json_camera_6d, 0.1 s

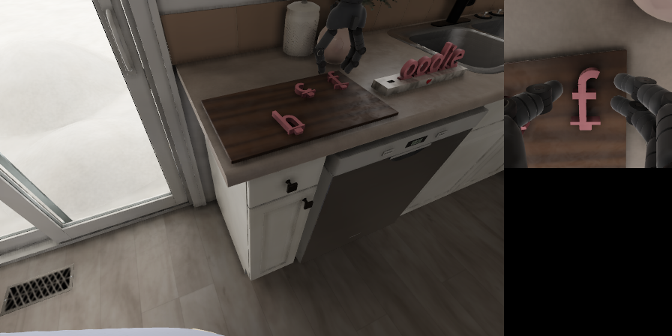R 268 -331 782, 0 68 74, 98 -16 15, 61, tips 0 -43 177, 15 41 178, -15 41 178. Base. Head 22 47. Camera 402, 0 -68 -73
{"arm": {"position": [0.268, -0.331, 0.782], "rotation": [-0.219, -0.717, 0.661, 0.976, -0.164, 0.145], "gripper": 0.061, "thumb": [0.000, -0.043, 0.177], "index": [0.015, 0.041, 0.178], "middle": [-0.015, 0.041, 0.178]}, "base": [0.000, 0.000, 0.000], "head": [0.383, 0.819]}

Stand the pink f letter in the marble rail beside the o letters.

{"arm": {"position": [0.269, -0.328, 0.785], "rotation": [-0.219, -0.717, 0.661, 0.976, -0.164, 0.145], "gripper": 0.038, "thumb": [0.000, -0.030, 0.177], "index": [0.015, 0.028, 0.178], "middle": [-0.015, 0.029, 0.178]}, "base": [0.000, 0.000, 0.000], "head": [0.383, 0.819]}
